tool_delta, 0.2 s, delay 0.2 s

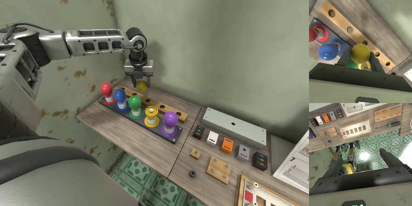R 378 106 -59, 0 100 0, 84 0 -55, 110. L -59 358 467, 1 99 14, 100 0 -6, 53. Base. Head 33 46. Camera 1317, 0 72 70, 100 0 0

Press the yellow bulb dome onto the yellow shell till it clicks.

R500500500 L420538468500499500494 E500500
